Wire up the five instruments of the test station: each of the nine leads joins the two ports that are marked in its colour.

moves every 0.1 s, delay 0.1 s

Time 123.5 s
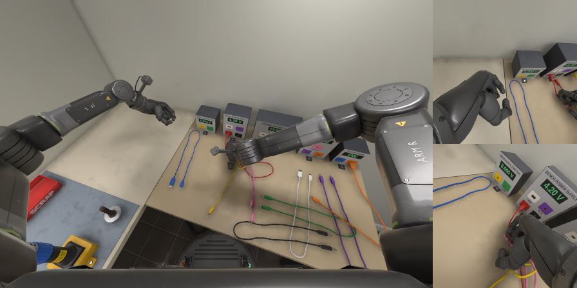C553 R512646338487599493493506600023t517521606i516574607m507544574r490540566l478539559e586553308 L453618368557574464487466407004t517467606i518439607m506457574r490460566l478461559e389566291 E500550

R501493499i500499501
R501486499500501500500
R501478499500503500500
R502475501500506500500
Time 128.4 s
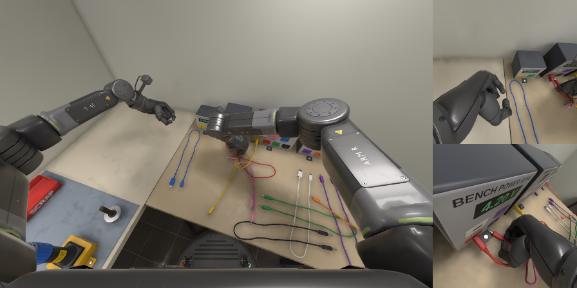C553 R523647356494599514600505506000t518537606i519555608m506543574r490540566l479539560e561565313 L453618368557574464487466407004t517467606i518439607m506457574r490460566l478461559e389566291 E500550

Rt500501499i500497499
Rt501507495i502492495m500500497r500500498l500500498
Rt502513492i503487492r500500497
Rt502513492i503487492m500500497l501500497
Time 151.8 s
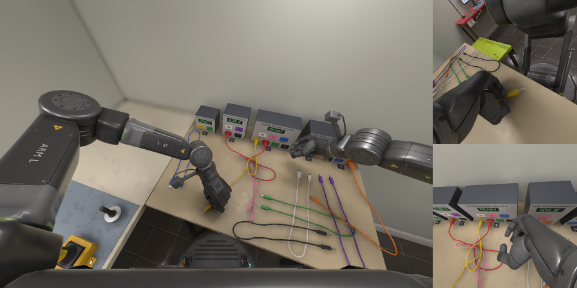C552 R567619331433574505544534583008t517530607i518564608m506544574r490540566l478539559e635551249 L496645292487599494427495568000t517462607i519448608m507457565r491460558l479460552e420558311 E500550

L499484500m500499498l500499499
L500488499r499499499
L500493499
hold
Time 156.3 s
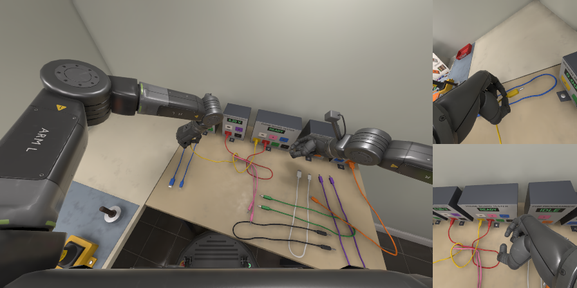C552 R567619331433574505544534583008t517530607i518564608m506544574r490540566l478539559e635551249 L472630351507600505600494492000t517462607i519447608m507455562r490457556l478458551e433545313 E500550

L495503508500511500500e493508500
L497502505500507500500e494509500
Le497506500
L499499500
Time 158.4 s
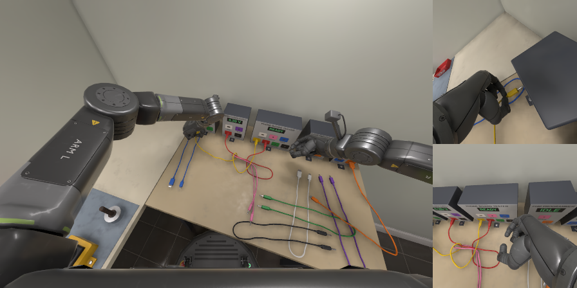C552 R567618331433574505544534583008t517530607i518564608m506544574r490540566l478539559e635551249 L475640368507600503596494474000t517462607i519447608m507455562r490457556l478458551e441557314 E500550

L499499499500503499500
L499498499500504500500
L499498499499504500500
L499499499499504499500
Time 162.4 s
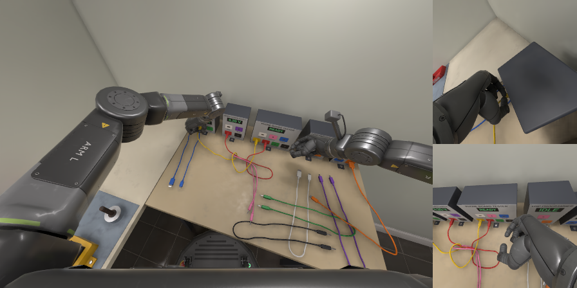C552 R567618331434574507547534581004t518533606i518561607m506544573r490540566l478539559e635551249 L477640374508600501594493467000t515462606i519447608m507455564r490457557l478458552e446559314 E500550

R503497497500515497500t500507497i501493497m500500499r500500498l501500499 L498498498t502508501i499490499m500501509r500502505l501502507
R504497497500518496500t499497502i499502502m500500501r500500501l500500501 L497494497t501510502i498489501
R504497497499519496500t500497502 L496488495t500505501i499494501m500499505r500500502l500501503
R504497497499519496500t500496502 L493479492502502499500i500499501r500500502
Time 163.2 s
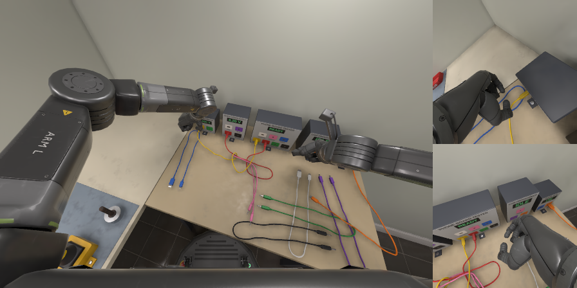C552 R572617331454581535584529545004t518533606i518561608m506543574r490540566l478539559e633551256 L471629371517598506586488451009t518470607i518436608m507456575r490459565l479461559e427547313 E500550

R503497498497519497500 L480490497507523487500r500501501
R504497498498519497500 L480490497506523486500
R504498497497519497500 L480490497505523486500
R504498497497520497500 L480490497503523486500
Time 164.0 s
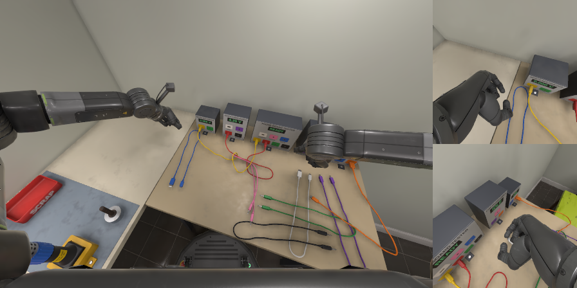C552 R577617329481587546597524495004t518533606i518561608m506543574r490540566l478539559e627548272 L458622369554584494534472410008t518470607i518436608m507456575r490460566l479461559e392546296 E500550

R502501490496519498500 L485491501498517488500
R501502488496519499500 L489494500498514491500
R501503487496519499500 L493496499499509494500
R501504486496519500500e492500511
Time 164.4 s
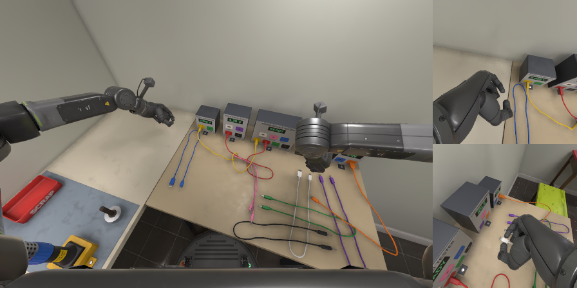C552 R578618325496590544592520467004t518533606i518561608m506543574r490540566l478539559e622549279 L453619369563575479509466406008t518470607i518436608m507456575r490460566l479461559e386552291 E500550

R500505484496519500500 L500498498500502499500
R500505482496519500500 L501498498500501500500
R499506480496518500500e495497507
R499506480496518501500e496495505
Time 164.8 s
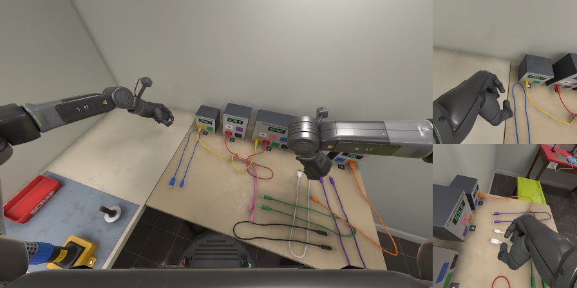C552 R579621317509592537578517440004t518533606i518561608m506543574r490540566l478539559e619549284 L452618369564574477506466406008t518470607i518436608m507456575r490460566l479461559e385554290 E500550

R498507479496519501500e497499504
R497509476496519501500e500506501
R497509474496519501500
R498509474496519502500
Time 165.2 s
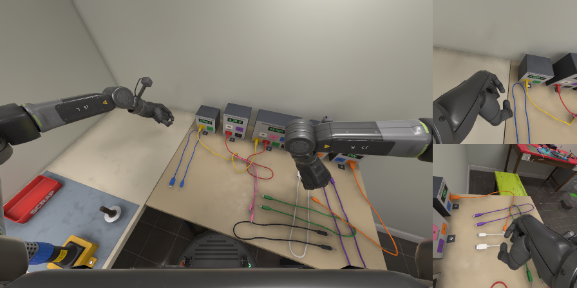C552 R578624308516594530561515422004t518533606i518561608m506543574r490540566l478539559e618550285 L453618369563574477506466406008t518470607i518436608m507456575r490460566l479461559e386554290 E500550

R498509474496519503500
R497509474497519503500
R497509473497519503500
R498510473497519503500
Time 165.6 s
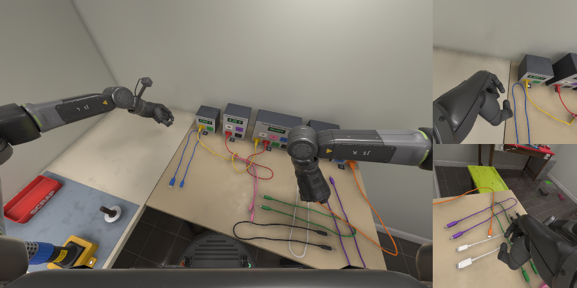C552 R577629296520596519533512406004t518533606i518561608m506543574r490540566l478539559e621554281 L453618369563574477506466406008t518470607i518436608m507456575r490460566l479461559e385554290 E500550

R498509474497519503500
R498509474497518503500
R498509474498518503500
R498510473498519504500
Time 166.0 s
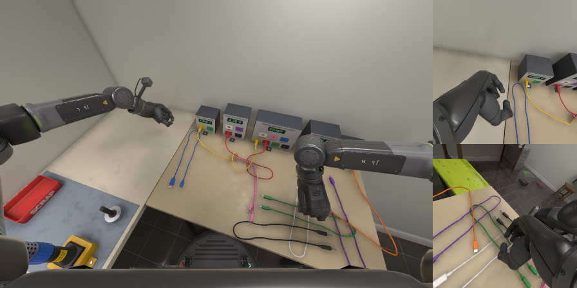C552 R576633285520598510506509401004t518533606i518561608m506543574r490540566l478539559e625557275 L453618369563574477506466406008t518470607i518436608m507456575r490460566l479461559e386554290 E500550

R498509473498519504500
R498508476498517504500
R498507479499515503500
R498505484499511502500
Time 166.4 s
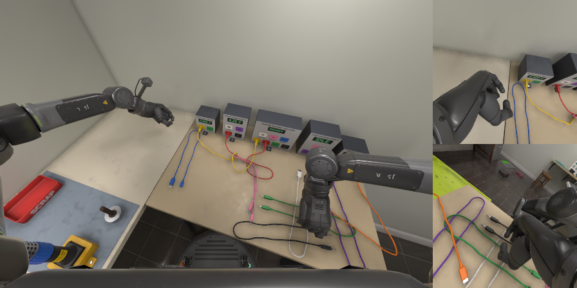C552 R575637275516599503480506402004t518533606i518561608m506543574r490540566l478539559e630559265 L453618369563574477506466406008t518470607i518436608m507456575r490460566l479461559e385554290 E500550

R499503490500507502500
R500501495500503501500
R500500498
hold
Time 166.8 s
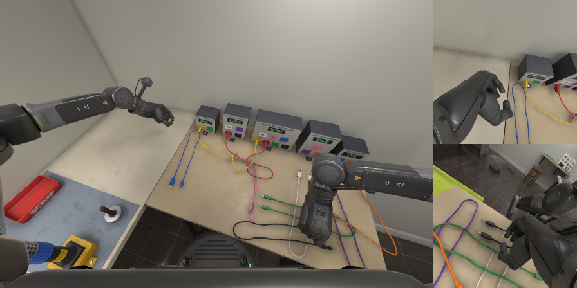C552 R575638272515599501474505404004t518533606i518561608m506543574r490540566l478539559e631559262 L453618369563574477506466406008t518470607i518436608m507456575r490460566l479461559e385554290 E500550

hold
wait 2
R503502498
R507505497
R510509496500499500500
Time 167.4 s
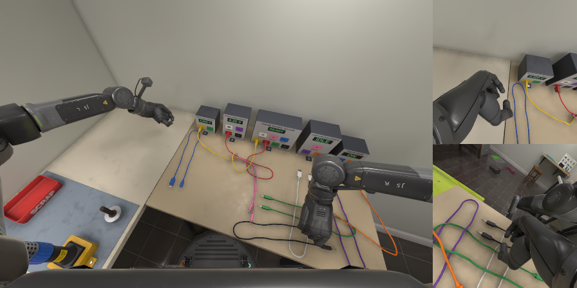C552 R576639271515599501474505404004t518533606i518561608m506543574r490540566l478539559e631559261 L453618369563574477506466406008t518470607i518436608m507456575r490460566l479461559e386554290 E500550

R511513496
R508514497
R504512498
R501509500
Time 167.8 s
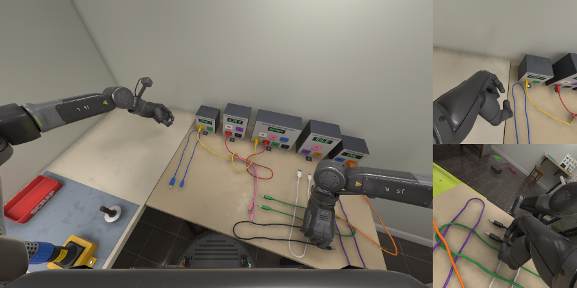C552 R579644270515599501475505403004t518533606i518561608m506543574r490540566l478539559e632560260 L452618369563574477506466406008t518470607i518436608m507456575r490460566l479461559e385554290 E500550

R500505500
R499502499
hold
hold
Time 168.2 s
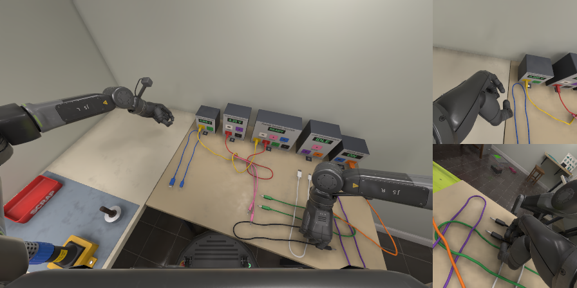C552 R580647270515599501475505403004t518533606i518561608m506543574r490540566l478539559e631561260 L452618369563574477506466406008t518470607i518436608m507456575r490460566l479461559e385554290 E500550

hold
Rt500505500i501495500
hold
Ri501495500
Ri501495500
Ri501495500
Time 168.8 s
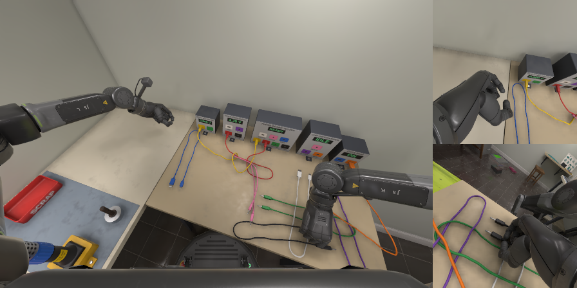C552 R580647270515599502475505403000t518537607i519556608m506543574r490540566l478539559e631561261 L452618369563574477506466406008t518470607i518436608m507456575r490460566l479461559e385554290 E500550

Rt500502500i500495499
Rt500501499i500497498
Rt500504498i500495497m500500498r500500498l501500499
Rt500504497i501495497m500500497r500500497l501500498
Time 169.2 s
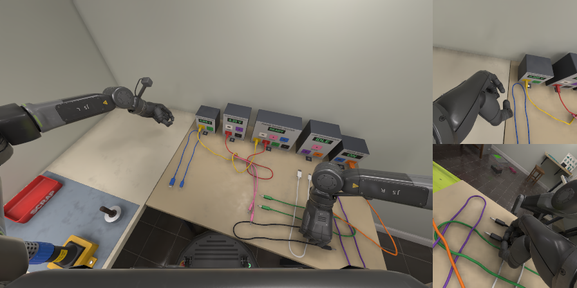C552 R580647270515599502475505403000t518537607i519553609m506543574r490540566l478539559e631561261 L452618369563574477506466406008t518470607i518436608m507456575r490460566l479461559e385554290 E500550

hold
Rm500500498r500501498l500500498
hold
R500498500t501505497i501495497
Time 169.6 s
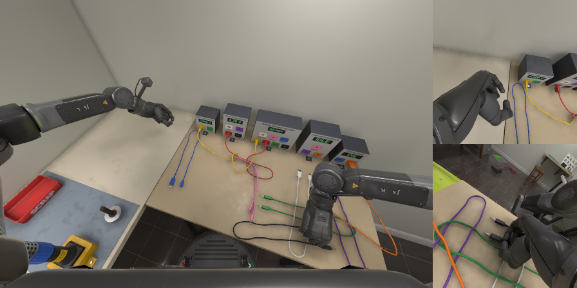C552 R580647270515599502475505403000t518537606i519552608m506544571r490540563l479540557e631561261 L452618369563574477506466406008t518470607i518436608m507456575r490460566l479461559e385554290 E500550

R500495500
R500490499t501506497i501494497m500500498r500500498l500500499
R500485499
R500483499t500508496i501493496m500500498l500501498
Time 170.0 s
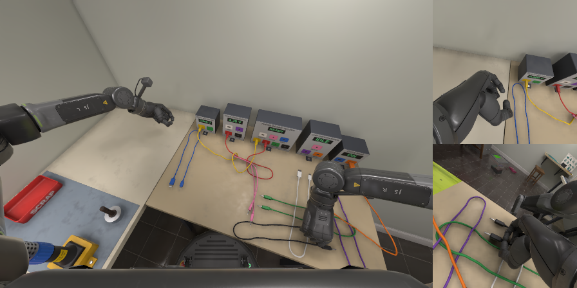C552 R580644270515599502475505403000t518537606i520551608m506544569r490541562l479540556e632560259 L452618369563574477506466406008t518470607i518436608m507456575r490460566l479461559e385554290 E500550

R500486500
R499491499t501509495i502492495m500500499r500501498
R500495499
Rt501511494i502491494m500501498l500500499
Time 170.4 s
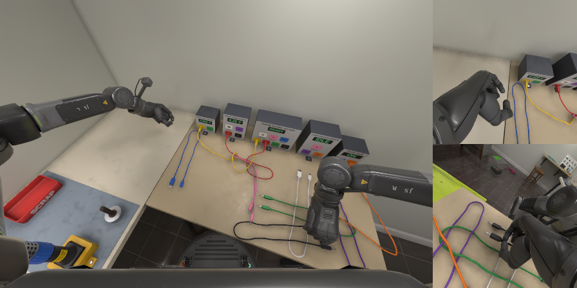C552 R580639270515599502475505403000t518537606i519551608m506544568r490542560l478541554e633559258 L452618369563574477506466406008t518470607i518436608m507456575r490460566l479461559e385554290 E500550

hold
Rt501512493i502490493r500500499l500500499
hold
Rt501513493i502488492m500500499r499501498l500501499
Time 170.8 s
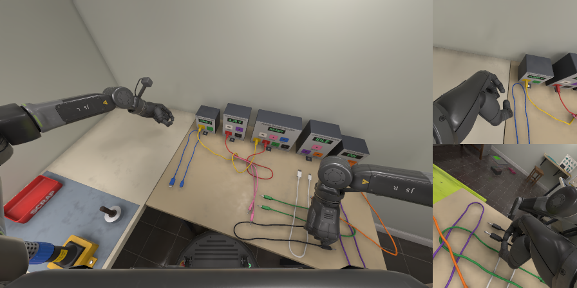C552 R580639270515599502475505403000t518537606i519551608m506545566r490542559l478541554e633559258 L452618369563574477506466406008t518470607i518436608m507456575r490460566l479461559e385554290 E500550

R500500500
Rt502514492i502487491m500500498l501501499
hold
Rt502515491i503486490m500500498r500500499l500500499
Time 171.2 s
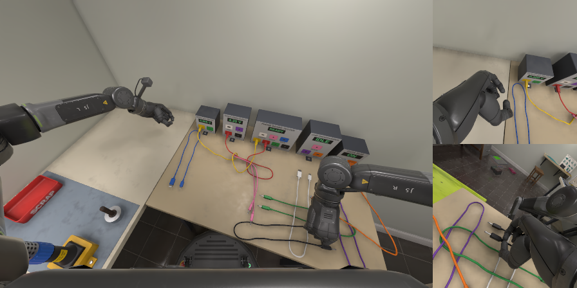C552 R580639271515599502475505403000t518537607i520551608m506545565r490543557l478542552e633559258 L452618369563574477506466406008t518470607i518436608m507456575r490460566l479461559e385554290 E500550

Rt501511494i502490493l500500499
R499498500t501507496i501493496r500501498l500500499
R497494501500497499500r500501499
R494488503500494499500
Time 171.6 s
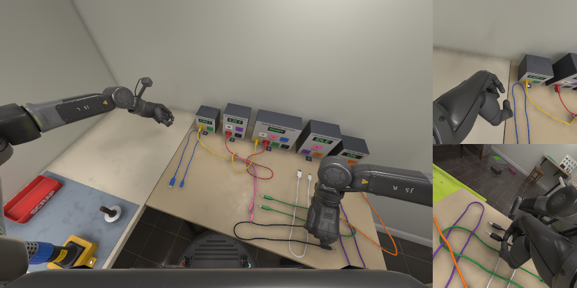C552 R580639271515599502475505403000t517537607i519552608m507545563r490543556l478542551e632559259 L452618369563574477506466406008t518470607i518436608m507456575r490460566l479461559e385554290 E500550

R489477505500490497500
R484468507499486496500
R481464509499483496500e484492536
R480464510500483496500t501509496i502492495e480487539
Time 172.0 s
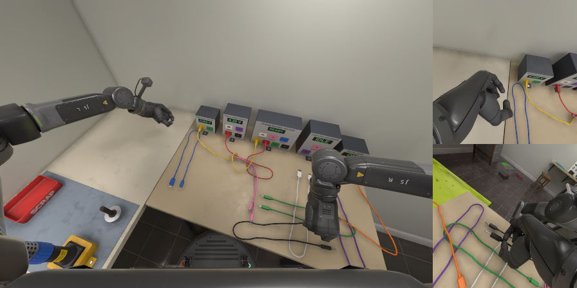C552 R575629274519598504492505400000t517537607i519551608m507545563r490543556l478542551e628557269 L452618369563574477506466406008t518470607i518436608m507456575r490460566l479461559e385554290 E500550

R478464511500482496500t501510495i502491494e477487541
R476467512500482497500t501512494i502489493
R474470515500481498500t502513493i503488492
R472472517500482498500t502514492i503487491e465480540
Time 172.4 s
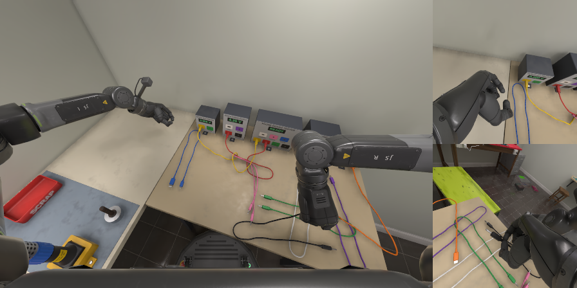C552 R567616278522597509515505401000t517538607i519552608m507545563r490543556l478542551e621552281 L453618369563574477506466406008t518470607i518436608m507456575r490460566l479461559e385554290 E500550

R470474519500482499500t501510494i502490493e459469538
R469477520500482500500t501507496i502493495e457461533
R469481521500482500500e457460526
R468484524500482501500e454464521
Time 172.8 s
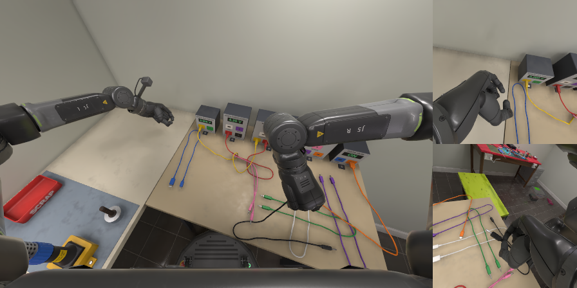C553 R553604287520597515544505410000t518537607i522551608m506545563r490543556l478542551e600536299 L453618368564574477506466406008t518470607i518436608m507456575r490460566l479461559e386553290 E500550

R468490527500481502500e457473517
R469496529499481502500e459479514
R470503533498482503500e462487512
R471510536498483503500e466499512
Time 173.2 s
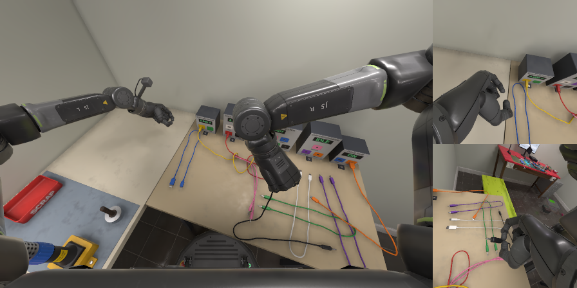C552 R541601298514597518564505423000t517537607i524551608m506545563r490543556l478542551e586529305 L453619369564574477506466406008t518470607i518436608m507456575r490460566l479461559e386554290 E500550

R474518537498483503500t502508495
R477523538497484504500t502510494i497492495
R479528538497485504500t502511494i497491495
R481531538497486504500t503512493i499489493
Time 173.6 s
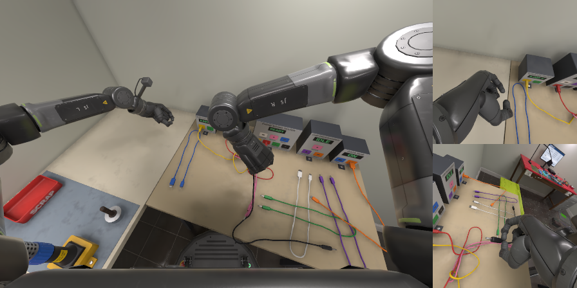C552 R529608314506599516580505441000t517537607i523551608m506545563r490543556l478542551e573532310 L453618369564574477506466406008t518470607i518436608m507456575r490460566l479461559e386554290 E500550

R483533536497488503500t503514492i501488491
R484534536497489503500t504516491i503486490
R486532533497489503500i503486490
R489528528497490503500
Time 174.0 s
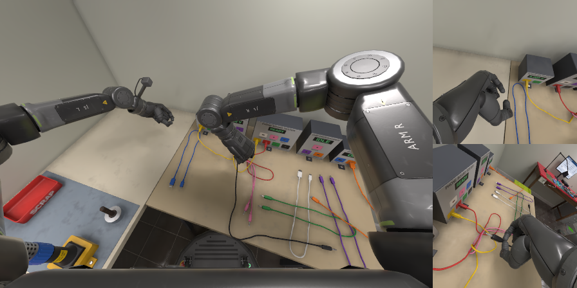C552 R519623331498599510590506458000t515538607i519551608m506545563r490543556l478542551e561545314 L453618368564574477506466406008t518470607i518436608m507456575r490460566l479461559e386554290 E500550

R493520519498493502500
R496512511499496501500
R499504505
R501501501t503512494i502489493
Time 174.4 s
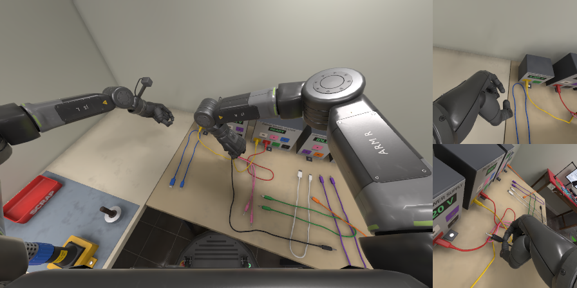C553 R516630338496600506594506466000t515538607i519551608m506545563r490543556l478542551e557549314 L453618368564574477506466406008t518470607i518436608m507456575r490460566l479461559e386554290 E500550

Rt503508496i502493495
hold
hold
hold
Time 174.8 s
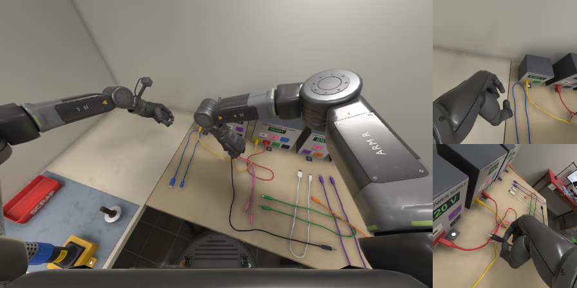C552 R516631339496600506594506466000t515538607i519551608m506545563r490543556l478542551e557550314 L453618368564574477506466406008t518470607i518436608m507456575r490460566l479461559e386554290 E500550

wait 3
R502499499499501500500
R502500499498503500500
R501502499496506500500
R500503499495508500500
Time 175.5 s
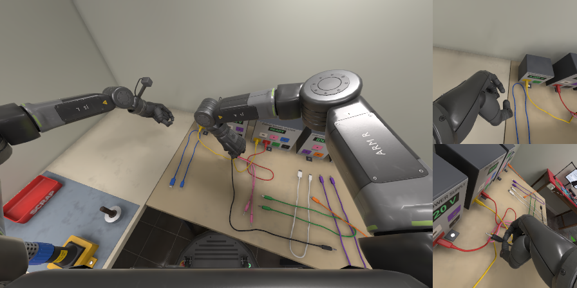C552 R516631339496600504593506463000t515538607i519551608m506545563r490543556l478542551e556551314 L453618368564574477506466406008t518470607i518436608m507456575r490460566l479461559e386554290 E500550

R501504498495508500500
R501503498495508500500
R501502499496506500500
R501501499498504500500
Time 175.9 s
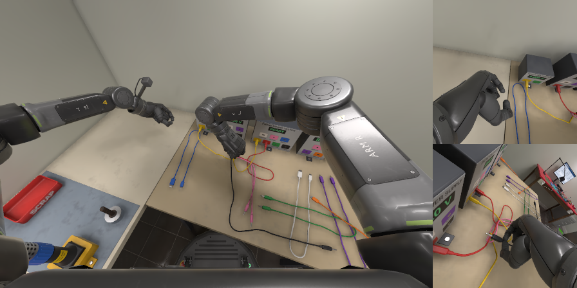C553 R516633338496600497588502452000t515538607i519551608m506545563r490543556l478542551e555554314 L453618368564574477506466406008t518470607i518436608m507456575r490460566l479461559e386554290 E500550

hold
hold
R503502504
R505507510500500501500
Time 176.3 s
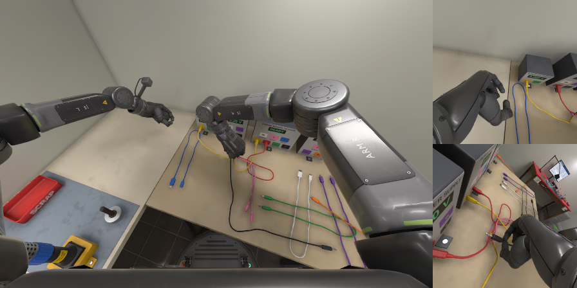C553 R516633338496600496587501450000t515538607i519551608m506545563r490543556l478542551e554555314 L453618368564574477506466406008t518470607i518436608m507456575r490460566l479461559e386554290 E500550

R507512517
R508515521
R508515522
R508513521
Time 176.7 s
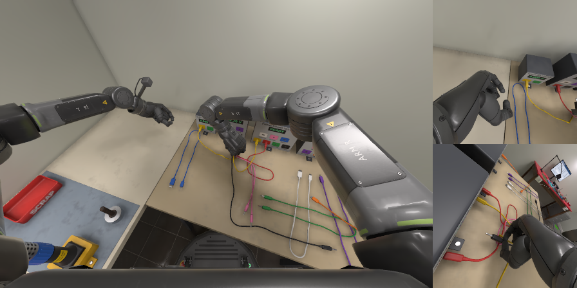C553 R519639346495600496587502450000t515538607i519551608m506545563r490543556l478542551e550560313 L453618368564574477506466406008t518470607i518436608m507456575r490460566l479461559e386554290 E500550

R506508516
R505503510e493511498
R503500505
hold
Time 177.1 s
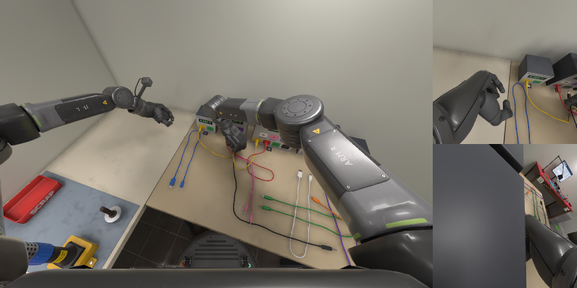C553 R521642352496600496587502450000t515538607i519551608m506545563r490543556l478542551e547564313 L453618368564574477506466406008t518470607i518436608m507456575r490460566l479461559e386554290 E500550

hold
hold
hold
hold
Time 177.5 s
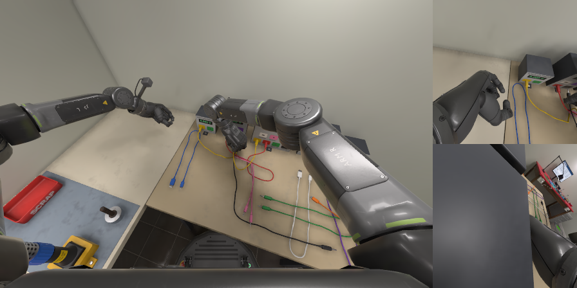C552 R521642353496600496587502450000t515538607i519551608m506545563r490543556l478542551e547565313 L453619368564574477506466406008t518470607i518436608m507456575r490460566l479461559e386554290 E500550

R501498501
R502498502
R502499502e497507500
R502499502e499509499
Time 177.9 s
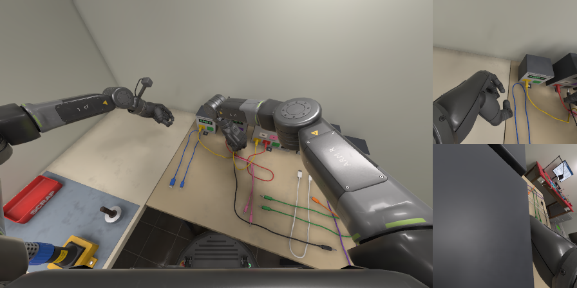C552 R521642354496600496587502450000t515538607i519551608m506545563r490543556l478542551e547565312 L453619368564574477506466406008t518470607i518436608m507456575r490460566l479461559e386554290 E500550

R503499503e497507499
R503499503e496505499
R502499503e495505499
R502498502e496505499
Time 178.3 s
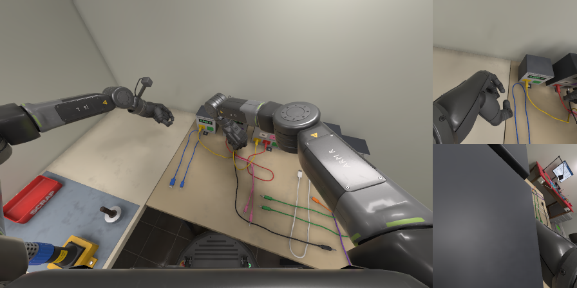C552 R522642355495600496587502450000t515538607i519551608m506545563r490543556l478542551e546568312 L453618368564574477506466406008t518470607i518436608m507456575r490460566l479461559e386554290 E500550

R502496503e496503499
R502496503t503509495i502492495e497502499
R502497502t503510494i502490493e497502500
Rt504512493i503489492
